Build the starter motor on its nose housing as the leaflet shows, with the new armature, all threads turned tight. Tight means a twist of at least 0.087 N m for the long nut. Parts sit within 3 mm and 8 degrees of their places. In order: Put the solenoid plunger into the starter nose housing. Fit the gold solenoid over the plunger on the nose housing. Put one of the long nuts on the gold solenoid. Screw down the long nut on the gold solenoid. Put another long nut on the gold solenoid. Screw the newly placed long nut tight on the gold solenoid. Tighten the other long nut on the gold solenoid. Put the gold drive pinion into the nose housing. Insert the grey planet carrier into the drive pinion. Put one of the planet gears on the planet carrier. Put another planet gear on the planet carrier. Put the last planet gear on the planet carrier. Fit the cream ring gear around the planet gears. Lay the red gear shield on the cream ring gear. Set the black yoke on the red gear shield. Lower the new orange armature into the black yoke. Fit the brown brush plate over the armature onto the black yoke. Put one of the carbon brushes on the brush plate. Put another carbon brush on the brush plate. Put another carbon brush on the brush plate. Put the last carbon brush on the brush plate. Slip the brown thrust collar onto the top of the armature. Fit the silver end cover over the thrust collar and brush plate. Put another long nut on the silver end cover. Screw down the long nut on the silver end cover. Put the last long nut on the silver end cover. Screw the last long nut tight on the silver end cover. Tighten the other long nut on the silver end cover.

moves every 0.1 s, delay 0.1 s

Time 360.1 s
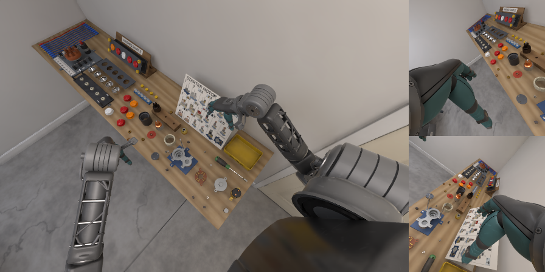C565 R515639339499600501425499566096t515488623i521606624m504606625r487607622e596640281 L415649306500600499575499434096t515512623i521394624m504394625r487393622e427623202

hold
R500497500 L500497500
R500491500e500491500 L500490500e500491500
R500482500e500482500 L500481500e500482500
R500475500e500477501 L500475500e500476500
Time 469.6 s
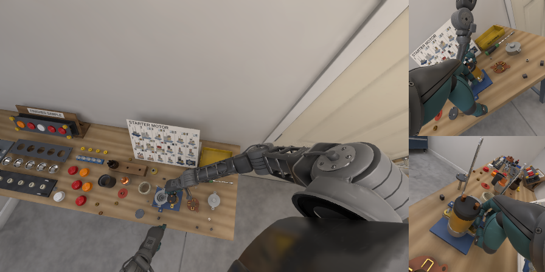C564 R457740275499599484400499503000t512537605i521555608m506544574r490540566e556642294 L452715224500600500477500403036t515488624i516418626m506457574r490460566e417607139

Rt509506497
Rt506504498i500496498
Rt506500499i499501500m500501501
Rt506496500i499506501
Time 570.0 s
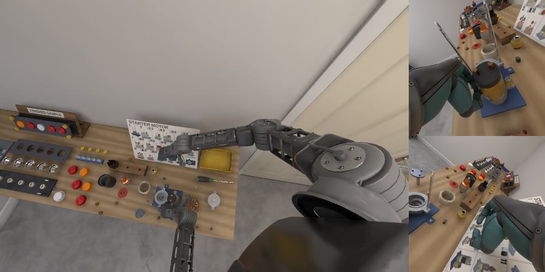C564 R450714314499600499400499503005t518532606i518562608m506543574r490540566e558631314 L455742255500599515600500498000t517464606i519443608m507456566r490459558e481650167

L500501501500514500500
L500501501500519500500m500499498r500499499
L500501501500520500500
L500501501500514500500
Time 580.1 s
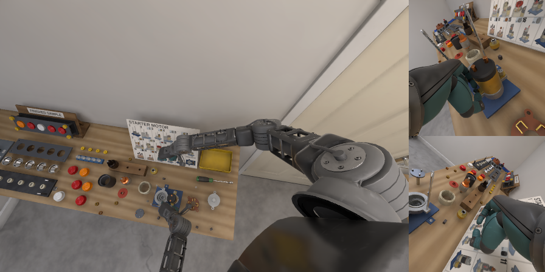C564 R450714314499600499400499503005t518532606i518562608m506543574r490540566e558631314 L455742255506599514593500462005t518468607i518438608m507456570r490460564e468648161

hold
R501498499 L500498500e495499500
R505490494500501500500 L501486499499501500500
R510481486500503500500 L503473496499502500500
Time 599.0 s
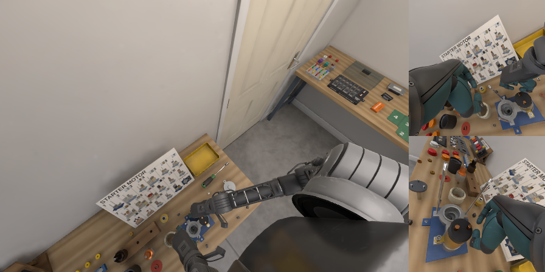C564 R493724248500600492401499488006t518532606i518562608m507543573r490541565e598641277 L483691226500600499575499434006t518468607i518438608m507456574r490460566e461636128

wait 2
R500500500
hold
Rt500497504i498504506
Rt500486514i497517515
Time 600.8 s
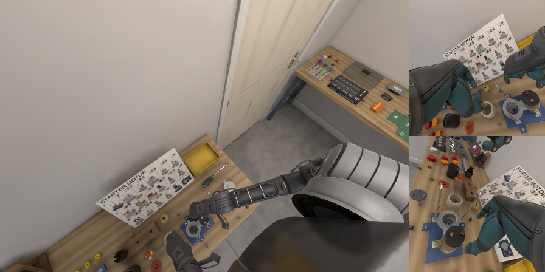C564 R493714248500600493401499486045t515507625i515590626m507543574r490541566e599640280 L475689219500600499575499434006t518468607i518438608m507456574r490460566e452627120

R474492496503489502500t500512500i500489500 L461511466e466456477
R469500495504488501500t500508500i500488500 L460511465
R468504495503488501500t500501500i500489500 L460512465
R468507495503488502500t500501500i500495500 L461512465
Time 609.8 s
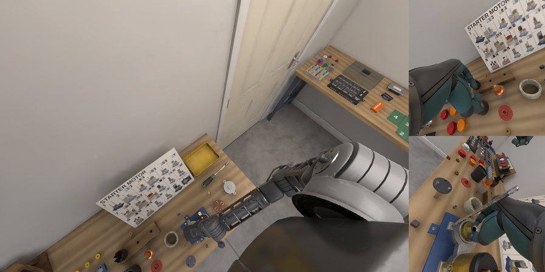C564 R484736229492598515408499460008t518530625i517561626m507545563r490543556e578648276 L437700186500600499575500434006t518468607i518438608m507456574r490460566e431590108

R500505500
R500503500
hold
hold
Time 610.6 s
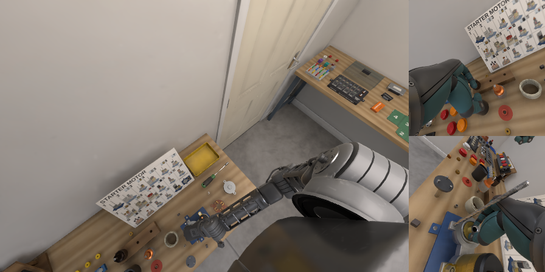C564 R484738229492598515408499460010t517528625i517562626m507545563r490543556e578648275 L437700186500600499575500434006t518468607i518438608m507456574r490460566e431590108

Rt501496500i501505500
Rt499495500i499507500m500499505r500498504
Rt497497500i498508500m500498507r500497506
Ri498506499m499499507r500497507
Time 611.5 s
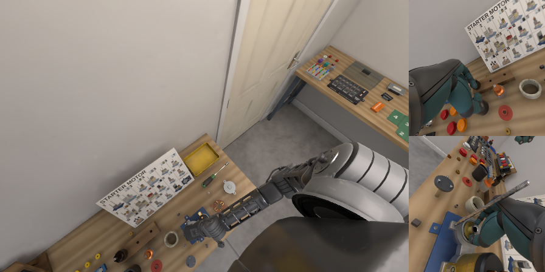C564 R484738229492598515408499460015t515526624i515569624m506543574r490540566e578648275 L437700186500600499575500434006t518468607i518438608m507456574r490460566e431590108

R499499500t501510498i501493499m500501498r500500498
R499490500t502517496i502485497m500500497r500500497
R500480500t500496501i500502501m500500501r500500501
R499470500t499492501e506496514
R500478500t499490502
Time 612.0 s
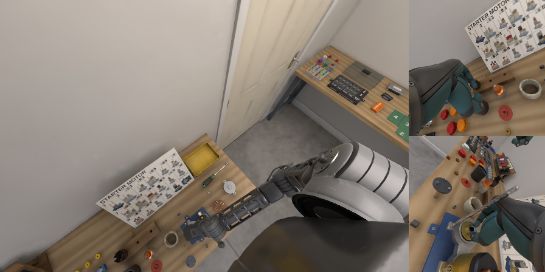C564 R484732229492598515408499460008t515531623i516564625m507543573r490540565e579647278 L437700186500600499575500434006t518468607i518438608m507456574r490460566e431590108

hold
Rt500499500
R500500499
hold
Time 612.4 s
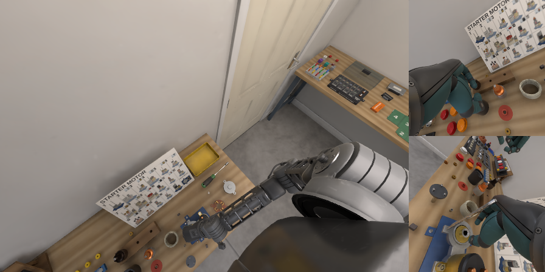C564 R484728229492598515408499460017t515524624i515569626m506543574r490540566e580647279 L437700186500600499575500434006t518468607i518438608m507456574r490460566e431590108

Rt501498500i500502500
R500490501t501486500i500514500
R500477501t500486500i499515500
R500462501
R500452500i500504500
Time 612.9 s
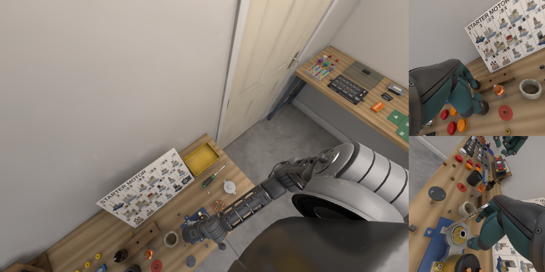C564 R484722229492598515408499460036t515512624i515582626m506543574r490540566e582646282 L437700186500600499575500434006t518468607i518438608m507456574r490460566e431590108

R499446500500501500500
R499446498500503500500e503498504
R499457485500507500500e500503487
R498473468500510499500
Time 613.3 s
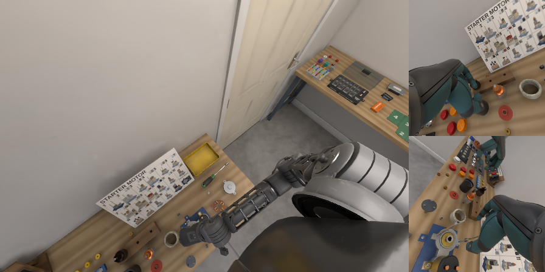C564 R484700229492598516407498463039t515510624i515584626m506543574r490540566e584645282 L437700186500600500575500434006t518468607i518438608m507456574r490460566e431590108

R497493453499511499500
R497510449500512500500
R498521450500512500500
R498526451499512500500 L500500500
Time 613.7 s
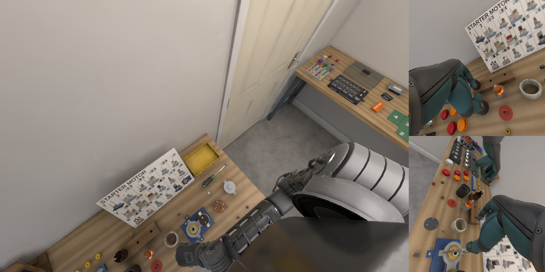C564 R484699210496599516402499479039t515510624i515584626m506543574r490540566e581648261 L437700186500600499575499434006t518468607i518438608m507456574r490460566e431590108

R497534460499511500500
R499543471500511500500e485499469
R500546485500508500500
R500543495499504500500
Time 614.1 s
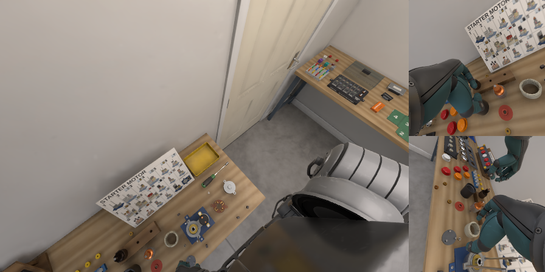C564 R483714195499599516400500495039t515510624i515584626m506543574r490540566e575648247 L437700186500600499575499434006t518468607i518438608m507456574r490460566e431590108

R500536500
R500528501
R500517500500500500500
hold
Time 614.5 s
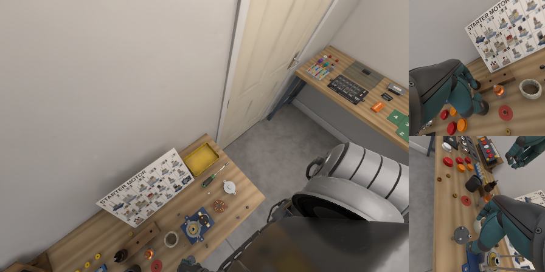C564 R483728195499599515400500497039t515510624i515584626m506543574r490540566e571648245 L437700186500600499575500434006t518468607i518438608m507456574r490460566e431590108

R500501500
hold
hold
R500507500
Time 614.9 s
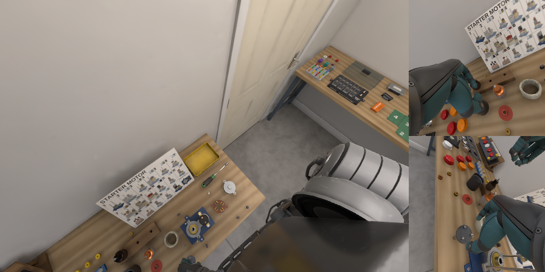C564 R483729195499599515400500497039t515510624i515584626m506543574r490540566e571648245 L437700186500600499575500434006t518468607i518438608m507456574r490460566e431590108

R500517499
R500521499e486501501
R500520500e483502506
R500516501e484502507
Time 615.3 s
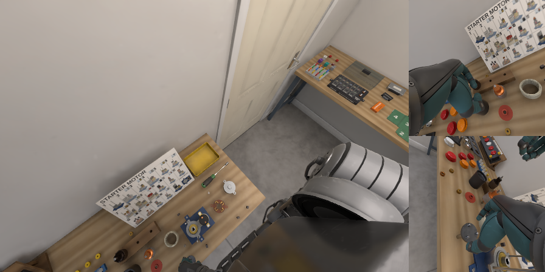C564 R483737194499599515400500497039t515510624i515584626m506543574r490540566e566649246 L437700186500600499575500434006t518468607i518438608m507456574r490460566e431590108

R500513500e487501504
R500508500e492501502
hold
hold
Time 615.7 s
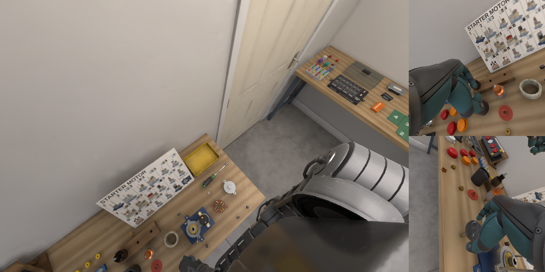C564 R483740195499599515400500497039t515510624i515584626m506543574r490540566e563649247 L437700186500600499575500434006t518468607i518438608m507456574r490460566e431590108

Rt500504500i500499500
Rt500506500i500496500
Rt500506500
Rt500504500i500496500
Rt500503500i500495500
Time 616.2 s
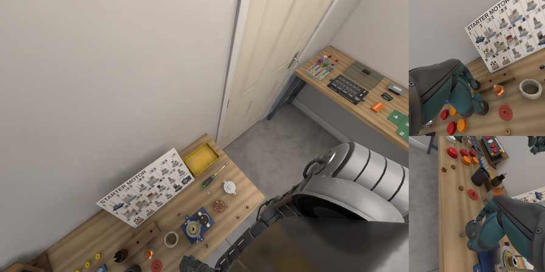C564 R483740194500599515400500497031t515516624i515580626m506543574r490540566e563649247 L437700186500600499575500434006t518468607i518438608m507456574r490460566e431590108

Rt500503500i500495500
Rt500498500i500494500
Rt501504500i501495499
Rt501513498i501489498m500500497r500500497
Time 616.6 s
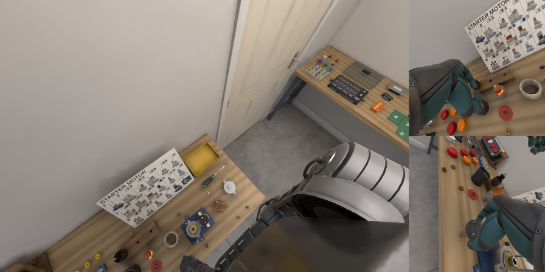C564 R483740194500599515400500497029t515515624i515575626m506543574r490540566e563649247 L437700186500600499575500434006t518468607i518438608m507456574r490460566e431590108

Rt502522496i502483496
Rt502521496i502482496m500500497r500500497
Rt501522496i502480496m500500497r500500497
Rm500500497r500500497
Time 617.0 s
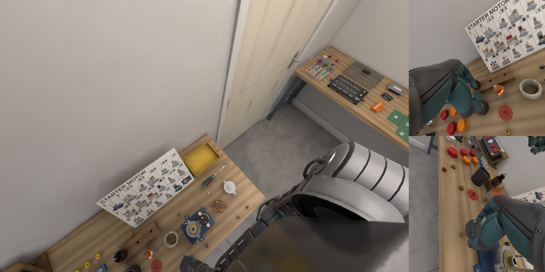C564 R483740194500599515400500497026t515518624i515575625m506543570r490540562e563649247 L437700186500600499575500434006t518468607i518438608m507456574r490460566e431590108

Rm500500497r500500497
Ri502479495m500500497r500500497
hold
R500491500m500500497r500501498e501501506
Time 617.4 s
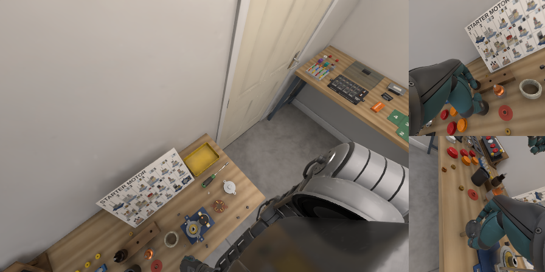C564 R483740194500599515400500497026t514519624i515575625m507543566r490540558e563649247 L437700186500600499575500434006t518468607i518438608m507456574r490460566e431590108

R500477500e506502510
R499462500e513502511
R500451499m500501498r500501499e517501510
R500446501500498500500e516501511
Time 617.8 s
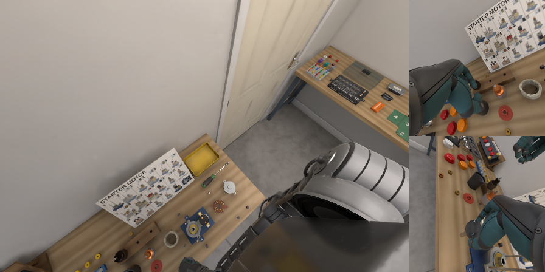C564 R483726194499599515400500497026t515518624i515575625m507544564r490542557e568650251 L437700186500600499575500434006t518468607i518438608m507456574r490460566e431590108

R500446504500496500500e514500514
R501451515501493500500m500501500r500501499e513501523
R502457528501491500500
R502466541500490500500
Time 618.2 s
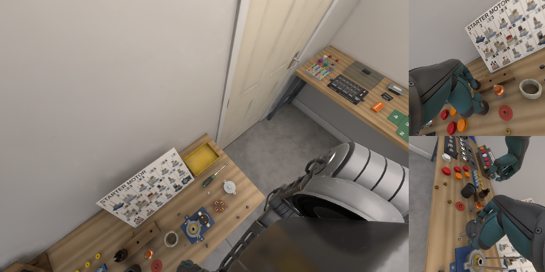C564 R483706201498599515401500488027t514518624i515575625m507545563r490543556e573650261 L437700186500600499575500434006t518468607i518438608m507456574r490460566e431590108

R502473547500489500500
R502480551500489500500
R503486552500490500500e508487554
R503505542500490500500e505487546
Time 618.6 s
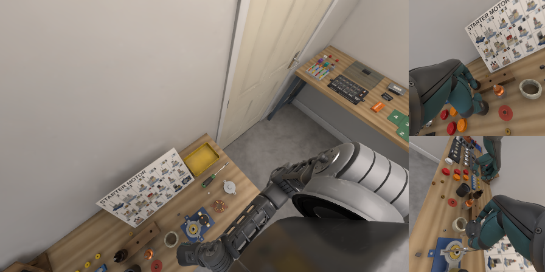C564 R484696221495599514404499473027t515518624i515575625m507545563r490543556e578646282 L437700186500600500575500434006t518468607i518438608m507456574r490460566e431590108

R502529529500491500500e502490530
R501542514500494500500e500496512
R500542505e498500500
R500536500
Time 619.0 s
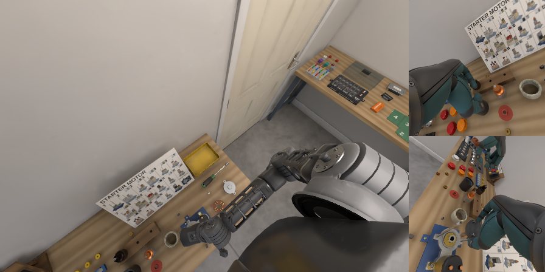C564 R485711229494599514407499464027t514518624i515575625m507545563r490543556e578644289 L437700186500600499575500434006t518468607i518438608m507456574r490460566e431590108

R501528499
R500516500
R500506500
hold
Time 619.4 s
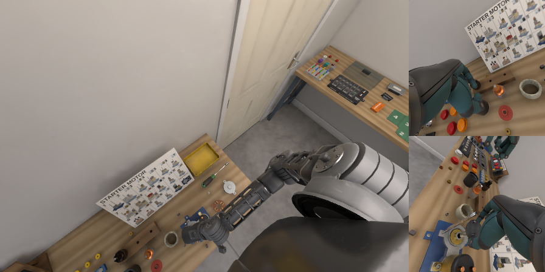C564 R485719229494599514407499464027t514518624i515575625m507545563r490543556e577645287 L437700186500600499575500434006t518468607i518438608m507456574r490460566e431590108

hold
hold
R500501499499500500500
R500502499
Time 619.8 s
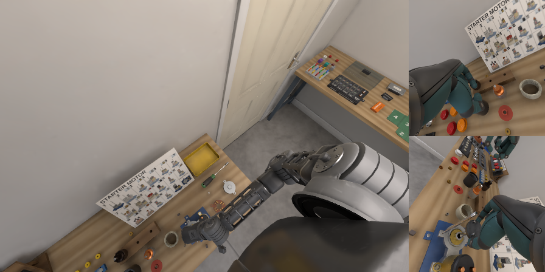C564 R485719229494599514407499464027t514518624i515575625m507545563r490543556e577645287 L437700186500600499575500434006t518468607i518438608m507456574r490460566e431590108

R500504500
R500505500
R500506500
R500505500
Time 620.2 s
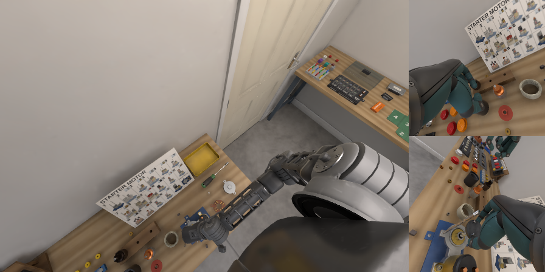C564 R485721229494599513407499464027t514518624i515575625m507545563r490543556e577645286 L437700186500600499575500434006t518468607i518438608m507456574r490460566e431590108

R500505500
R500505500
R500505500
R500505500
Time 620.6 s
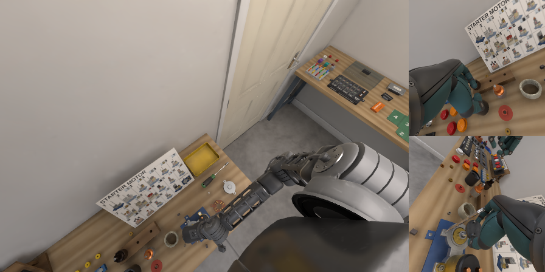C564 R485723229494599513407499464027t514518624i515575625m507545563r490543556e577646286 L437700186500600499575500434006t518468607i518438608m507456574r490460566e431590108

R500506500
R500506500
R500506500
R500505500
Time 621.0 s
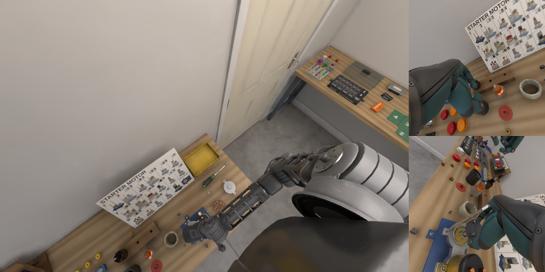C564 R485726229494599513407499464027t514518624i515575625m507545563r490543556e577646285 L437700186500600499575500434006t518468607i518438608m507456574r490460566e431590108

R500505500
R499505500
R499506500
R500506500
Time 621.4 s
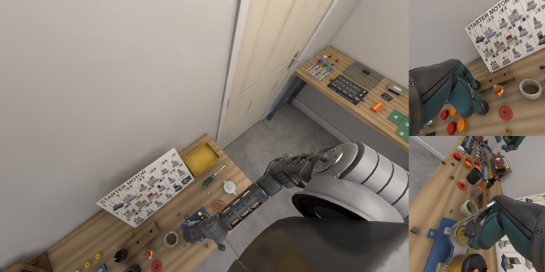C564 R485729229494599513407499464027t514518624i515575625m507545563r490543556e576646284 L437700186500600499575500434006t518468607i518438608m507456574r490460566e431590108

R500505500
R500505499
R500505500
R500506500
